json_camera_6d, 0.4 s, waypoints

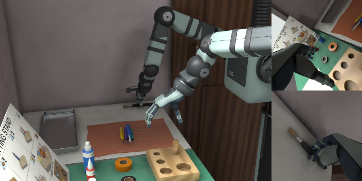R 22 66 1610, 1 91 42, -15 -41 90, 11, tips 12 27 104, 20 51 105, 5 51 104, -8 34 52. L 91 96 1030, 2 94 35, 100 -4 3, 81, tips 13 10 103, 18 -89 104, 3 -89 105, -11 -90 102. Base. Camera 639, -2 -94 -35
{"right": {"position": [0.022, 0.066, 1.610], "rotation": [-0.988, 0.072, -0.133, -0.151, -0.411, 0.899], "gripper": 0.011, "thumb": [0.012, 0.027, 0.104], "index": [0.020, 0.051, 0.105], "middle": [0.005, 0.051, 0.104], "ring": [-0.008, 0.034, 0.052]}, "left": {"position": [0.091, 0.096, 1.030], "rotation": [-0.043, -0.346, 0.937, 0.999, -0.038, 0.031], "gripper": 0.081, "thumb": [0.013, 0.010, 0.103], "index": [0.018, -0.089, 0.104], "middle": [0.003, -0.089, 0.105], "ring": [-0.011, -0.090, 0.102]}, "base": [0.000, 0.000, 0.000]}

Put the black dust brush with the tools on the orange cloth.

{"right": {"position": [0.023, 0.062, 1.609], "rotation": [-0.988, 0.077, -0.132, -0.152, -0.412, 0.898], "gripper": 0.000, "thumb": [0.014, 0.042, 0.099], "index": [0.019, 0.044, 0.103], "middle": [0.004, 0.045, 0.102], "ring": [-0.008, 0.034, 0.049]}, "left": {"position": [0.090, 0.096, 1.031], "rotation": [-0.042, -0.344, 0.938, 0.999, -0.039, 0.031], "gripper": 0.081, "thumb": [0.013, 0.010, 0.103], "index": [0.018, -0.089, 0.104], "middle": [0.003, -0.089, 0.105], "ring": [-0.011, -0.090, 0.102]}, "base": [0.000, 0.000, 0.000]}
